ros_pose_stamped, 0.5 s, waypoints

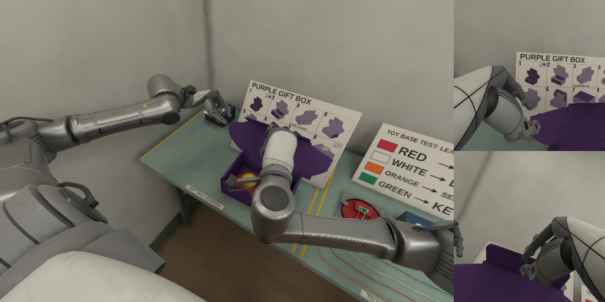R 531 174 283, 70 40 -59, 65 -1 76, 0, tips 17 42 134, 24 64 136, 7 47 70, -11 46 62. L 611 366 229, 20 -63 -75, -97 -20 -10, 11, tips 15 -31 134, 17 -69 135, 7 -47 81, -11 -44 72. Base. Head 33 46. Camera 123 47 659, 58 38 -72, 54 -84 0
right_pose: {position: {x: 0.5315, y: 0.1740, z: 0.2830}, orientation: {x: 0.568, y: 0.687, z: 0.424, w: 0.160}}
right_gripper: {position: 0.0000}
right_thumb: {thumb_x: 0.0171, thumb_y: 0.0420, thumb_z: 0.1340}
right_index: {index_x: 0.0236, index_y: 0.0640, index_z: 0.1365}
right_middle: {middle_x: 0.0067, middle_y: 0.0474, middle_z: 0.0700}
right_ring: {ring_x: -0.0111, ring_y: 0.0458, ring_z: 0.0624}
left_pose: {position: {x: 0.6108, y: 0.3661, z: 0.2292}, orientation: {x: 0.714, y: -0.603, z: 0.301, w: 0.187}}
left_gripper: {position: 0.0107}
left_thumb: {thumb_x: 0.0154, thumb_y: -0.0312, thumb_z: 0.1340}
left_index: {index_x: 0.0166, index_y: -0.0694, index_z: 0.1355}
left_middle: {middle_x: 0.0071, middle_y: -0.0468, middle_z: 0.0808}
left_ring: {ring_x: -0.0107, ring_y: -0.0435, ring_z: 0.0715}
base: {forward: 0.0000, left: 0.0000, turn_left: 0.000}
head: {pan: 0.575, tilt: 0.796}

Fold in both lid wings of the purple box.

right_pose: {position: {x: 0.5226, y: 0.1325, z: 0.3230}, orientation: {x: 0.655, y: 0.675, z: 0.336, w: 0.055}}
right_gripper: {position: 0.0104}
right_thumb: {thumb_x: 0.0161, thumb_y: 0.0320, thumb_z: 0.1340}
right_index: {index_x: 0.0168, index_y: 0.0702, index_z: 0.1355}
right_middle: {middle_x: 0.0067, middle_y: 0.0472, middle_z: 0.0797}
right_ring: {ring_x: -0.0111, ring_y: 0.0438, ring_z: 0.0713}
left_pose: {position: {x: 0.6102, y: 0.3663, z: 0.2297}, orientation: {x: 0.714, y: -0.603, z: 0.302, w: 0.188}}
left_gripper: {position: 0.0109}
left_thumb: {thumb_x: 0.0150, thumb_y: -0.0310, thumb_z: 0.1340}
left_index: {index_x: 0.0166, index_y: -0.0695, index_z: 0.1355}
left_middle: {middle_x: 0.0071, middle_y: -0.0467, middle_z: 0.0808}
left_ring: {ring_x: -0.0106, ring_y: -0.0435, ring_z: 0.0720}
